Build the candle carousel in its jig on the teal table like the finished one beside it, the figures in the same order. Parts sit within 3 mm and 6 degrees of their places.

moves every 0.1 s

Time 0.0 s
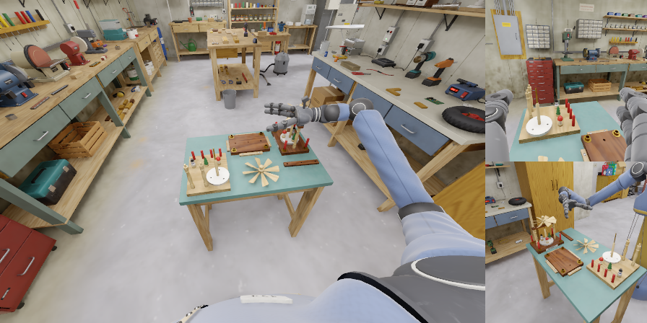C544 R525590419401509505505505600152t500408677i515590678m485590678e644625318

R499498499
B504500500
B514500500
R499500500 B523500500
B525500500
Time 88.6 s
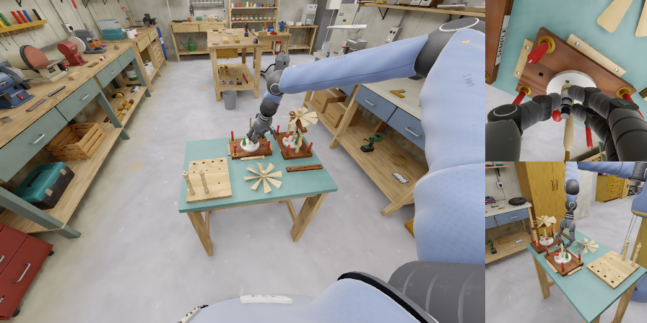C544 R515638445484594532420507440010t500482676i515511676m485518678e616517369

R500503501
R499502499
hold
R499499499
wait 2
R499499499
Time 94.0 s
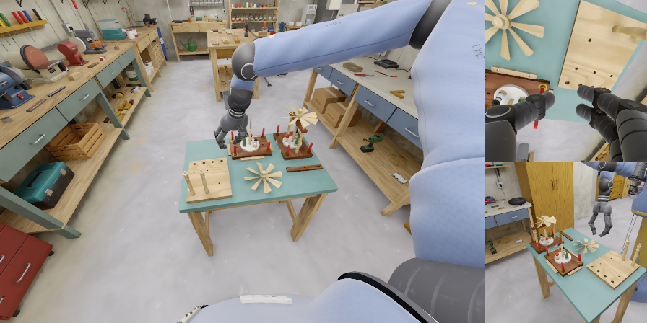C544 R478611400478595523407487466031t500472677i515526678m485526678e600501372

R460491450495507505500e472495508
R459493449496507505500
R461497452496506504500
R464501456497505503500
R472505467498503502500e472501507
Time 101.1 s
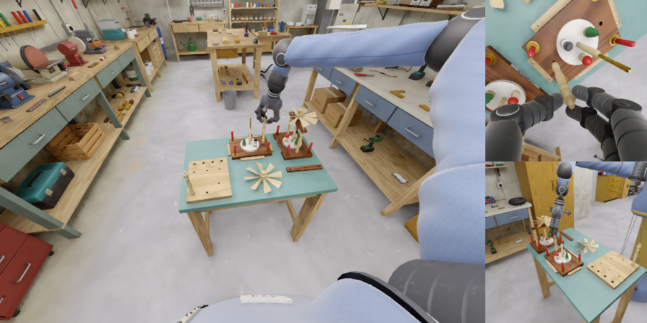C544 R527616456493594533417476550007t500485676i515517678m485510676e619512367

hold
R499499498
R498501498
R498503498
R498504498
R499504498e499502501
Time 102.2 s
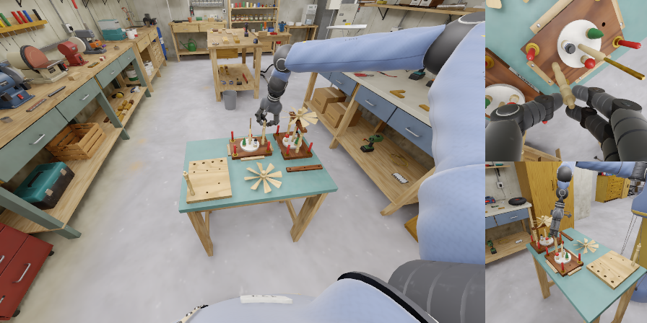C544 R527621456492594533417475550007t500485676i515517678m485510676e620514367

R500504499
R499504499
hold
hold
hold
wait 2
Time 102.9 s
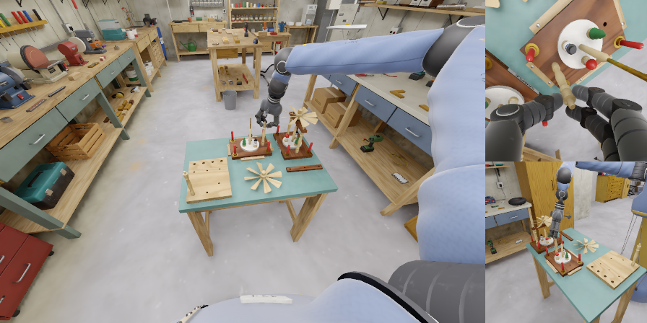C544 R527622456491594533417475550006t500485675i515517678m485510676e620516367

R499498499
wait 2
Rt500503499i500494498
Rt500501500i500499500
Rt500499500i500501500m500501500
Rt500497500i500502500m500503500
Rt500496500i500503500m500504500
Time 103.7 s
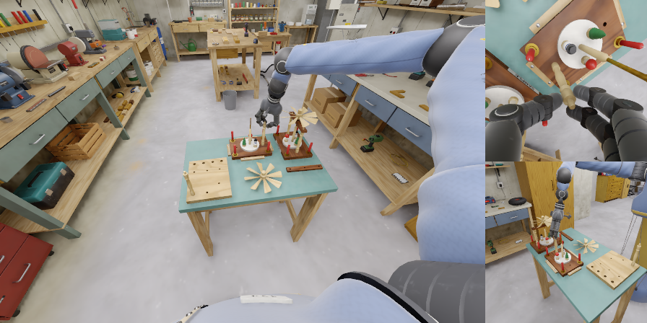C544 R527622456491594533417475550010t500483676i515519678m485512676e620516367

hold
Rt500498500m500504501
Rt500498501i500499500m500505502
R499492498t500493501i500504500m500511502
R499478498t500493501i500505500
R497464496t500494500
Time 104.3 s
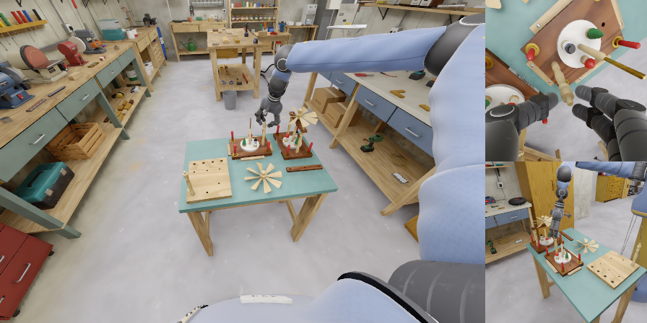C544 R527620456491594533417475550022t500477677i515522678m485520677e620514366

R491456490e498481496
R481457481500499500500m500502500e495480497
R468465469500498500500t500499500e489481500
R459475460500497499500e485484503
R456483456500497499500e482488506
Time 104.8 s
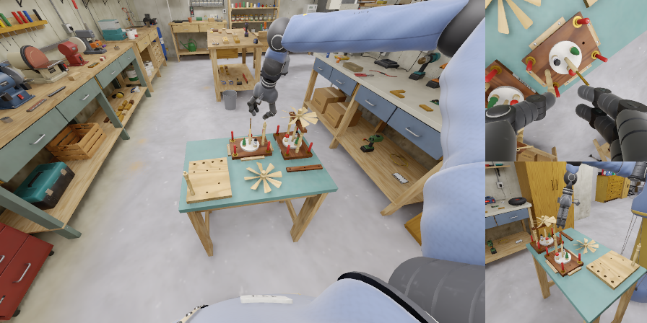C544 R515600444490594533416474548031t500473677i515526678m485526678e617503365

R455490455499497500500e481491507
R455495455499496500500e478494509
R454499454500496500500e474494510
R454501454500496500500e471494511
R453502454499496500500e466486509
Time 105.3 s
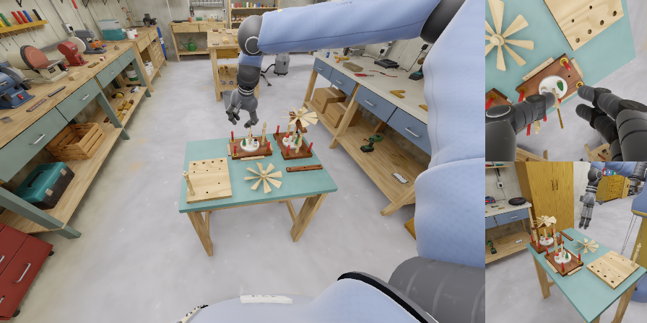C544 R491598420489594533413474542031t500473677i515526678m485526678e604498370

R454504454499496500500e463477505
R455505454500496500500e460482506
R455506454500496500500e460493509
R456508454499496500500e457499511
R456510455499496500500e454500510
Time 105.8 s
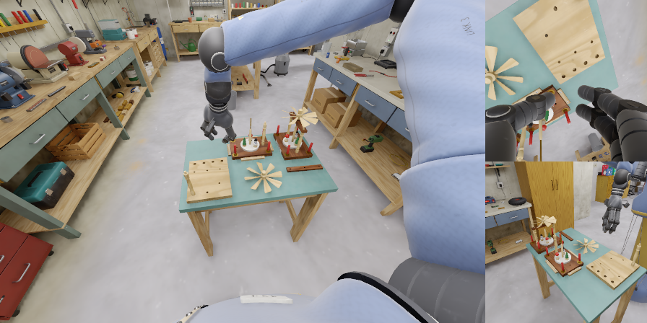C544 R468602396487594532410475536031t500473677i515526678m485526678e580489374

R455510455500496500500e451500509
R454511454500497500500e448502508
R456511456500497500500e448503506
R461512461e453505504
R469511468500498500500e461506503
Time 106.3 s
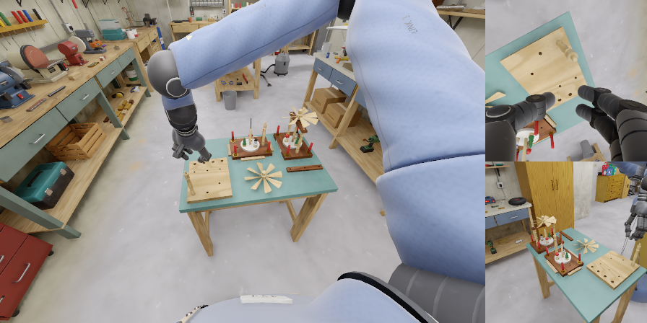C544 R445608373486594532408476531031t500473677i515526678m485526678e552488377

R478510477e472506502
R487507486
R494503493
hold
hold
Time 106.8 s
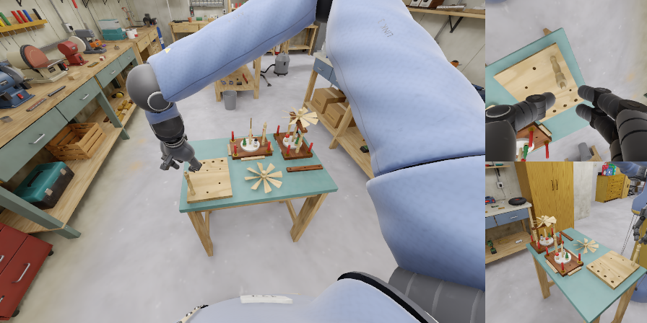C544 R439612366485594531408476530031t500473677i515526678m485526678e542489377

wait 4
R500500499
hold
R499499499
hold
R499500499
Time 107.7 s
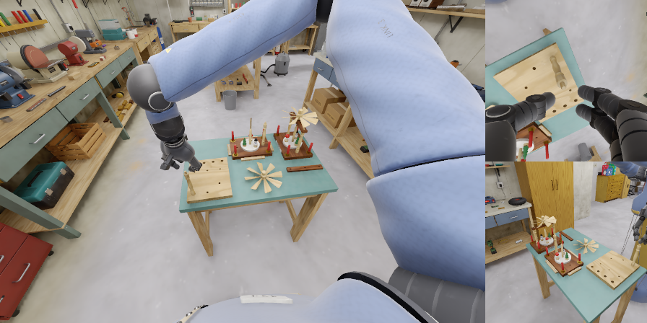C544 R439612366485594531408475530031t500473677i515526678m485526678e542490377

R499509498
R499519498500499500500t500502500i500497500m500498500
R499523498i500498500m500499500
R499520498
R499511499t500501500i500499500
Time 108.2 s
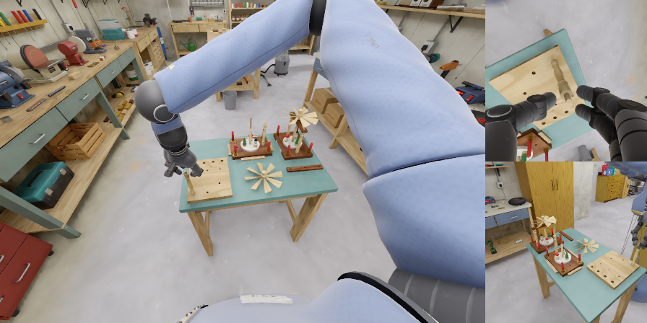C544 R439620366485594531408476530028t500474677i515524678m485525678e540496379

R499505498t500504499i500496499m500497500
Rt500501500i500499500m500501500
Rt500503499i500497499m500498499
Rt500500501i500499500m500499500
Rt500504500i500496500m500490500
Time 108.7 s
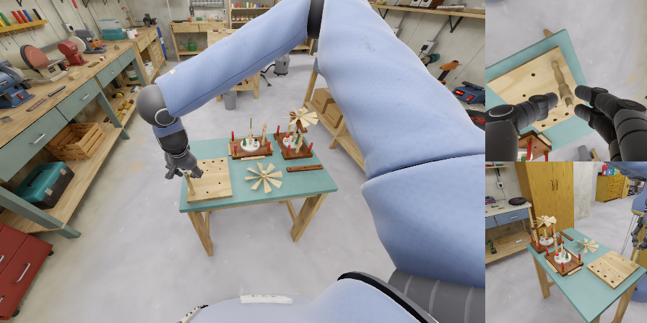C544 R438622366485594531408475530023t500477676i515522678m485523677e540497380

Rm500491501
Rt500505500i500496500m500496500
Rt500504500i500496500m500496500
Rt500504500i500496500m500498500
Rt500502499i500499499m500497499
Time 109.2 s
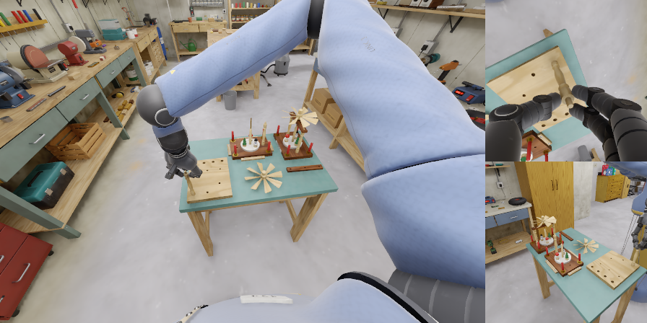C544 R438622366485594531408475530012t500482677i515517678m485515678e540497380

Rt500504498i500496498m500495498
Rt500507497i500494498m500494498
hold
Rm500496499
Ri500492497
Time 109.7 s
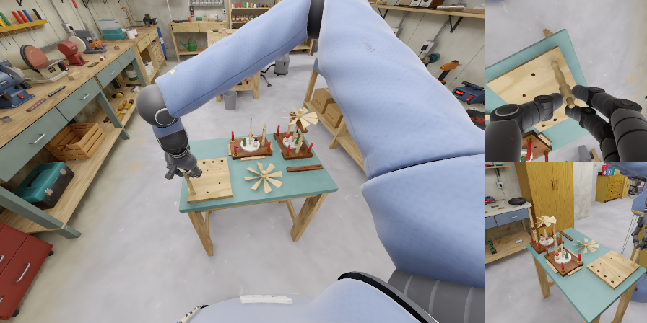C544 R438622366485594531408475530006t500484675i515518678m485509676e540497380

hold
Rm500499500
R499492499e505494499
R500482500e507488496
R507476512e521488497
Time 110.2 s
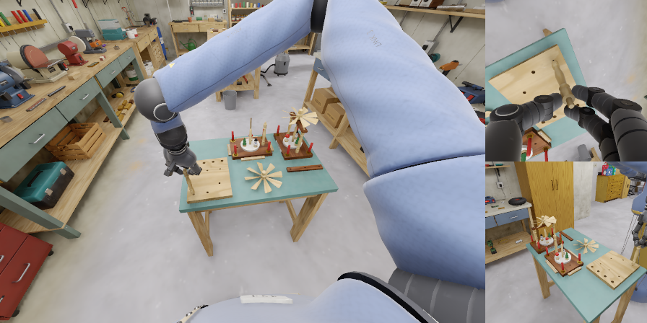C544 R439618367485594531408475529006t500484675i515517678m485508676e541494379

R516476528e537492499
R524477542e548495499
R529479549499501500500e551497498
R530480552e549499497
R529481552501501500500e544501496
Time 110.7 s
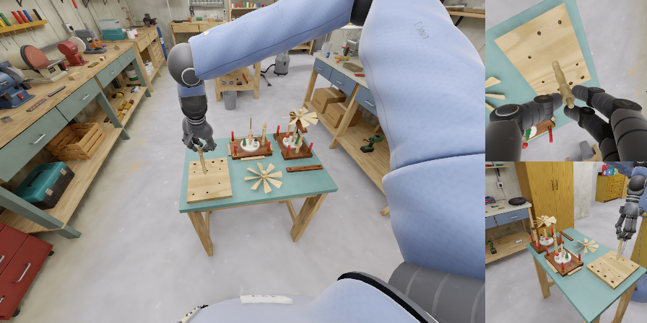C544 R453607391485594530408476530006t500484675i515517678m485507676e564491377

R529483552e540504496
R530485552e537504495
R531487552500501500500e533504495
R531490553e529506496
R531493553
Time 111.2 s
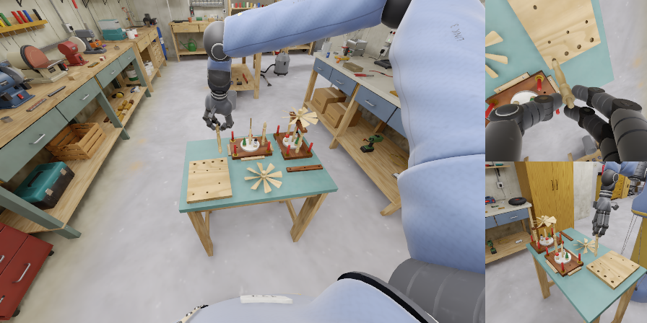C544 R469600421485594530408476531006t500484675i515517678m485507676e583492374

R531496554501501500500
R530502553e516512500
R529510551501501499500e511514502
R524520542e507519505
R518528531e505523507
